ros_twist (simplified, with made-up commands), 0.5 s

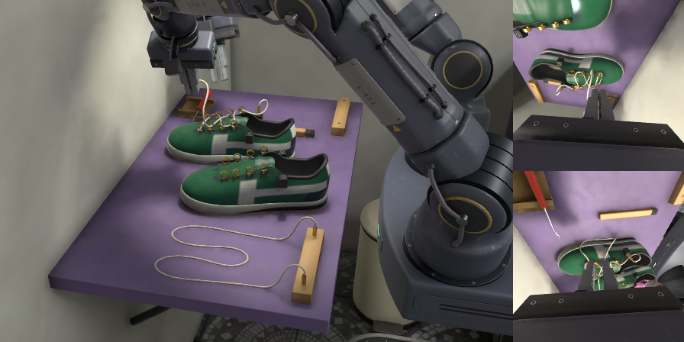R 543 -217 140, -26 38 -89, -97 -8 24, 13. L 548 -54 186, 1 -42 -91, 100 9 -3, 2. Base. Camera 210 913 645, 18 -82 -54, -98 -22 0

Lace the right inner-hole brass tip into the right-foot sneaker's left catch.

right_twist: {linear: {x: -0.006, y: 0.007, z: -0.019}, angular: {x: 0.00, y: 0.00, z: 0.00}}
right_gripper: {position: 0.013}
left_twist: {linear: {x: -0.031, y: -0.171, z: -0.108}, angular: {x: 0.10, y: 0.39, z: 0.03}}
left_gripper: {position: 0.000}
cmd_vel: {linear: {x: 0.000, y: 0.000}, angular: {z: 0.000}}
